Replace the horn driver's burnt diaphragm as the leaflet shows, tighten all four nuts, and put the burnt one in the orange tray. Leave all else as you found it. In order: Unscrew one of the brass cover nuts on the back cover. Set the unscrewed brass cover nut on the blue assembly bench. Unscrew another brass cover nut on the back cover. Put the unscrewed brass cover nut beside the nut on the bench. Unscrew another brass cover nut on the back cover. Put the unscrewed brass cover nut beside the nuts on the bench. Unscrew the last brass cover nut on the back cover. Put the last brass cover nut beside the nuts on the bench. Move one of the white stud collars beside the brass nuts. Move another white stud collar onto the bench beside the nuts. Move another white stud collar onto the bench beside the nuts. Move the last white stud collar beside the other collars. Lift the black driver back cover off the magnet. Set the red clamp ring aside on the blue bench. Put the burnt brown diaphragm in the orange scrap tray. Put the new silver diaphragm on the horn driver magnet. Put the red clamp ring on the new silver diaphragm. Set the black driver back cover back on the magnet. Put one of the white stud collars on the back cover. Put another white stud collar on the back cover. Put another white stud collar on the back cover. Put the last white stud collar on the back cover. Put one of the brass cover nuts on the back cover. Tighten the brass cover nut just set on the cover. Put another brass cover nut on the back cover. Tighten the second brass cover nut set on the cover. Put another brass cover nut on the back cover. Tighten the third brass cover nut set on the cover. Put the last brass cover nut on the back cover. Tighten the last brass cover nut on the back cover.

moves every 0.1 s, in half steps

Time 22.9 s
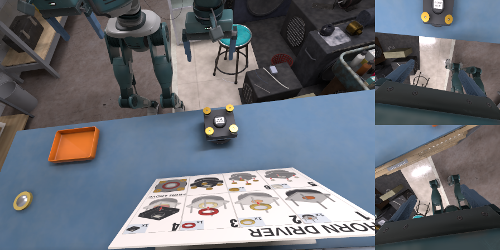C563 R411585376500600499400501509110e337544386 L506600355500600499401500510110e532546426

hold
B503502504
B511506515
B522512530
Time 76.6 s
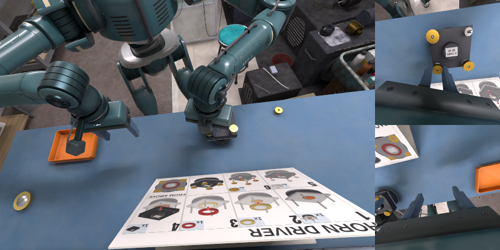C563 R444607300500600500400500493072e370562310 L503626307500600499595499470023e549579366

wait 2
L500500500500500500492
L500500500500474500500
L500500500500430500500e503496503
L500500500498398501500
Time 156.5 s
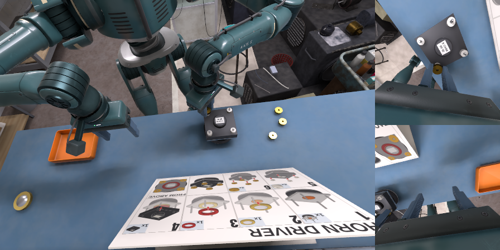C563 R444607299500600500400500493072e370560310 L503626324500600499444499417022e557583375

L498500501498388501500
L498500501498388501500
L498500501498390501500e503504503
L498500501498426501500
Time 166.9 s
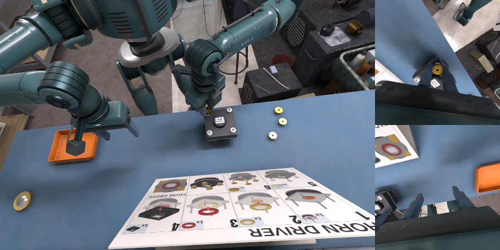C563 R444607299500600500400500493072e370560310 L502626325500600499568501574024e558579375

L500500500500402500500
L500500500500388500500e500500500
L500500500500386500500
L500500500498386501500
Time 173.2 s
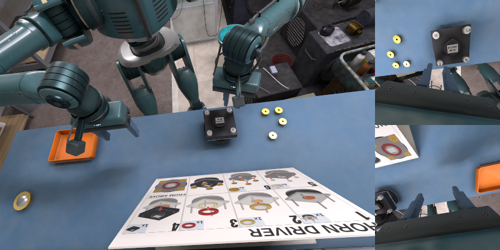C563 R444607299500600500400500493072e370560310 L521621326500600499405501532027e566578386

L486504499
hold
L500502500
hold
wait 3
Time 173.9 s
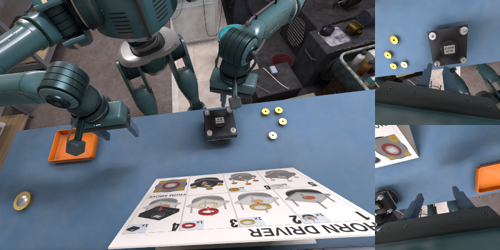C563 R444607299500600500400500493072e370560310 L520622326500600499405500532027e566579385

L502516499
L503532497
L502534499
L500526500
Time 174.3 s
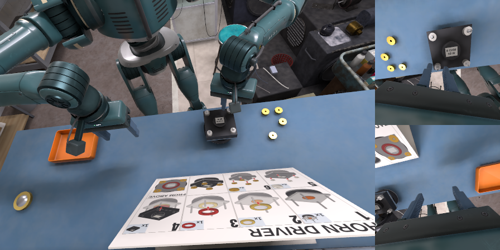C563 R444607299500600500400500493072e370560310 L521627325500600499405500532027e566581385

L500516500
L500508500
L500504500
hold
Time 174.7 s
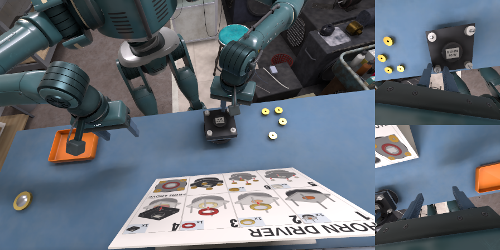C563 R444607299500600500400500493072e370560310 L520629325500600499405500532027e565582385

L500500500
hold
L500498500500500500482
hold
L500500500
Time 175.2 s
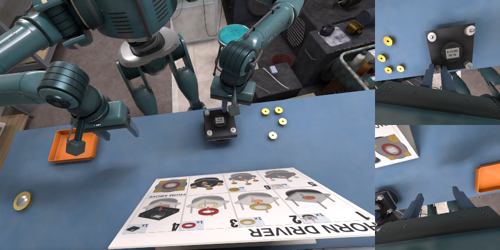C563 R444607299500600500400500493072e370560310 L520629325500600499405500532014e566582385

hold
hold
hold
L500494500
L500484500
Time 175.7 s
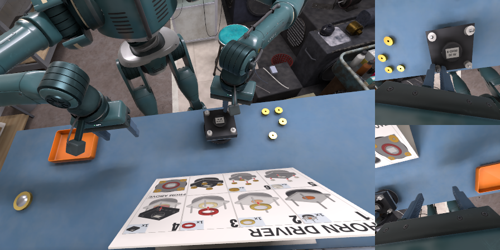C563 R444607299500600500400500493072e370560310 L520628325500600499405500532014e566582385

L500472500
L504466499
L526470494
L555480489
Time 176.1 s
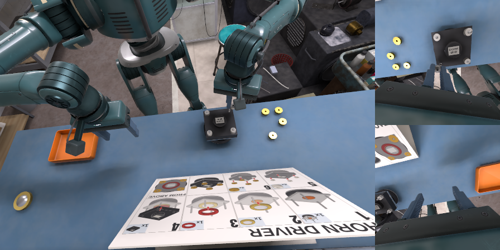C563 R444607299500600500400500493072e370560310 L524622325500600499405500532014e566580385

L583490485
L600500481
L600516481e513496523
L590536484
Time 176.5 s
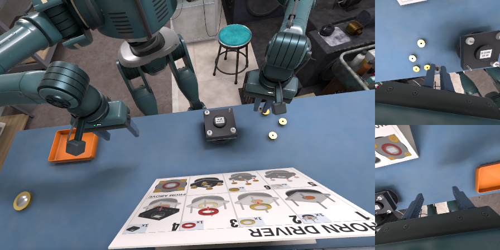C563 R444607300500600500400500493072e370560310 L545624320500600499405500532014e569579390

L568558489
L545576492
L525576495
L510564497
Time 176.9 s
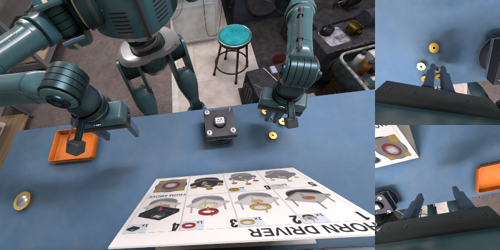C563 R444607299500600500400500493072e370560310 L553637319500600499405500532014e570584392

L502546499
L500532500
L500520500
L500510500
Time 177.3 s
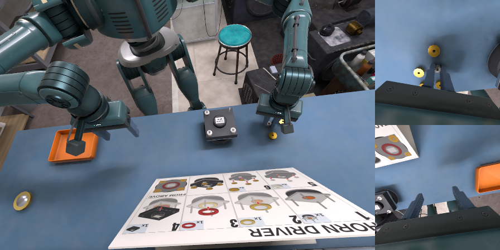C563 R444607299500600500400500493072e370560310 L554645319500600499405501532014e569587392

hold
hold
L500502500500500500513
hold
hold
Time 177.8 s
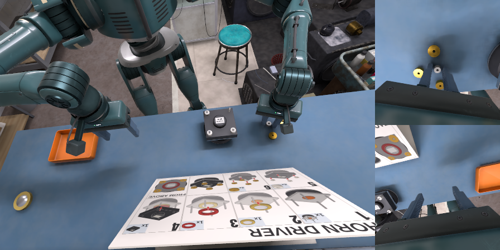C563 R444607299500600500400500493072e370560310 L554645319500600499405501532027e569588392

hold
L498494501
L500486500
L499472498
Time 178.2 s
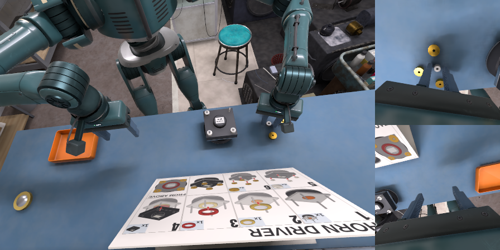C563 R444607299500600500400500493072e370560310 L554643319500600499405501532027e569587392

L497456500
L485440497e501470492
L470426491e496464483
L445426486e488466469
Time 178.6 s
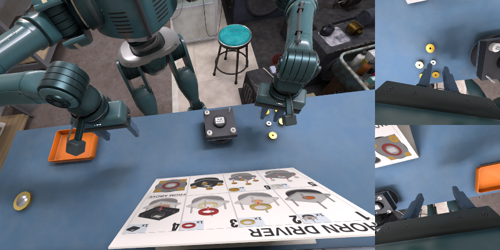C563 R444607299500600500400500493072e370560310 L549629317500600499405501532027e569581391

L421438479
L402458474
L392476472
L392490472
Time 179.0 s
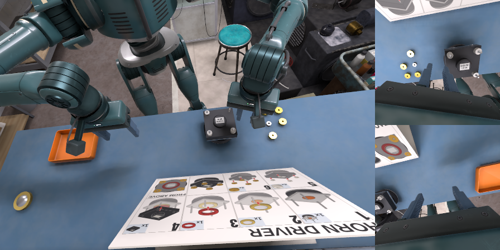C563 R444607299500600500400500493072e370560310 L527621312500600499405501532027e562578380

L393496473
L406500476
L421502479e457498460
L442504485e467496472
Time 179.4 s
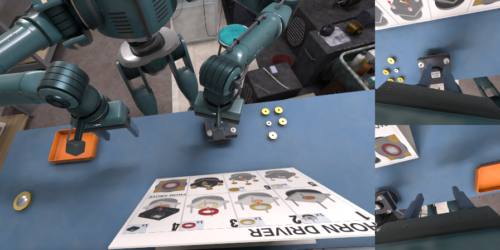C563 R444607299500600500400500493072e370560310 L508621307500600499405501532027e552578369

L458502490e476498480
L475504495e486502489
L489502496e493504495
Le500496500
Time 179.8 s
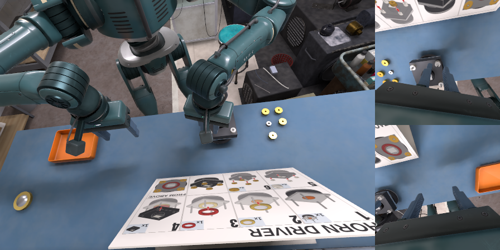C563 R444607299500600500400500493072e370560310 L503622306500600499405500532027e548578366

L500500500
L500500500
hold
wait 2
L498516501
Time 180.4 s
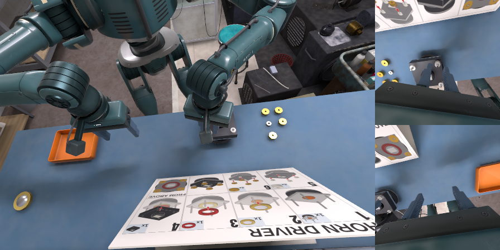C563 R444607299500600500400500493072e370560310 L503622306500600499405500532027e548577366

L498532501
L501534502
L501526502
L500516500
